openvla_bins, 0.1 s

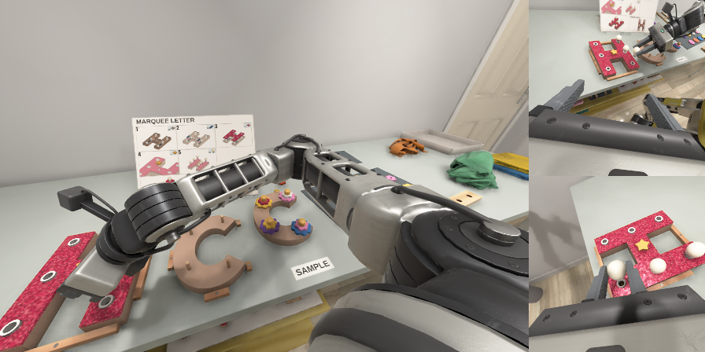R -295 166 288, -77 57 28, -8 -52 85, 31. L -449 206 14, 23 6 97, 96 14 -24, 110. Base. Head -44 32. Camera 404, 0 -85 -52

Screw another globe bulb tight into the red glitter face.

127 129 128 128 127 128 67 128 128 128 128 128 128 255 128 128 128 128 128
